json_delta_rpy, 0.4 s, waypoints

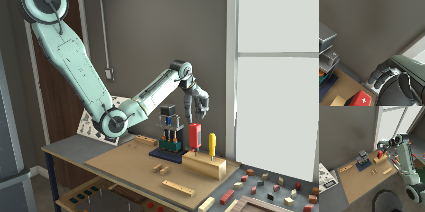R 666 -41 273, 0 0 -100, 99 12 0, 60, tips 19 17 149, 30 96 150, 8 96 150, -13 49 80. Base. Camera -233 -786 641, 66 71 -26, 72 -69 -6

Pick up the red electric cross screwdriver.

{"arm": {"position": {"x": -1.7, "y": 0.0, "z": -69.6}, "rotation": {"roll": 0.0, "pitch": 0.0, "yaw": -0.6}, "thumb": {"thumb_x": 0.1, "thumb_y": -0.2, "thumb_z": 0.0}, "index": {"index_x": 0.0, "index_y": 0.1, "index_z": 0.0}, "middle": {"middle_x": 0.0, "middle_y": 0.2, "middle_z": 0.0}, "ring": {"ring_x": 0.0, "ring_y": -0.4, "ring_z": -0.1}}}
